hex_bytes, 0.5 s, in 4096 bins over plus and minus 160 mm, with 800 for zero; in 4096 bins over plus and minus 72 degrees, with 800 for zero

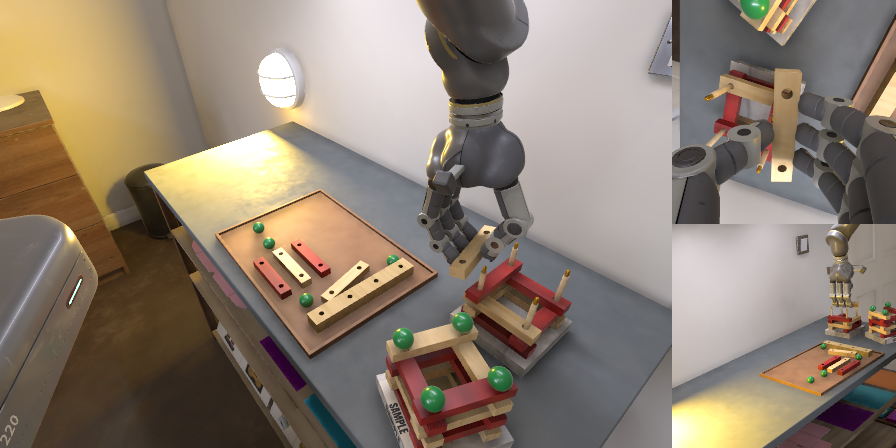R 176 359 420, 12 99 -11, -76 16 63, 17, tips 0 -21 176, 30 20 178, 0 20 178, -30 20 178. Base. Camera 531, -4 60 80, 100 6 0

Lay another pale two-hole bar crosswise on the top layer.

73249F91A82583A94AFC5800800800800800800800800800800800800800800800
